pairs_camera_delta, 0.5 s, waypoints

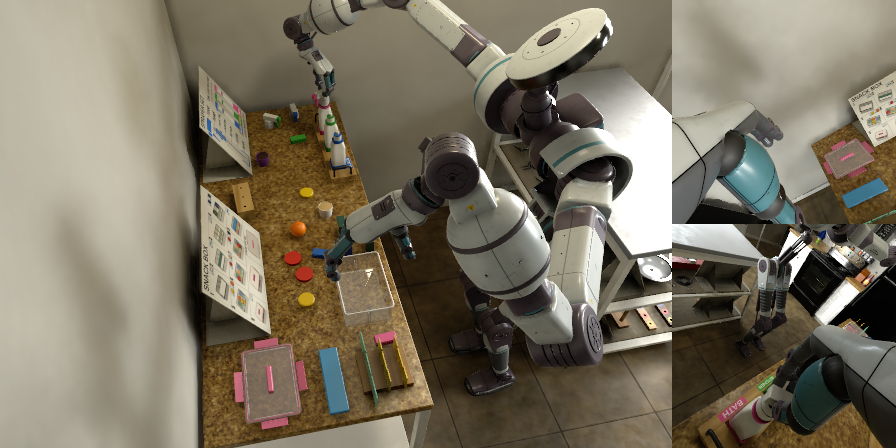R -48 -527 2094, 3 67 74, 62 57 -54, 15, tips 21 39 153, 35 74 155, 10 75 154. L 66 66 983, 3 68 73, 98 -17 12, 119, tips 21 14 152, 30 -130 154, 6 -130 154. Base. Camera 1398, -3 -68 -73

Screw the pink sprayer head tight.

R: position x=+0 y=+3 z=+3 rotation rx=+0.7 ry=+43.1 rz=+47.7 grip=-15 thumb thumb_x=+4 thumb_y=+34 thumb_z=-13 index index_x=-4 index_y=-18 index_z=-7 middle middle_x=-2 middle_y=-15 middle_z=-7 | L: position x=+0 y=-1 z=+1 rotation rx=+0.0 ry=-0.1 rz=+0.0 | base forward=+1 left=+1 turn_left=+0.0
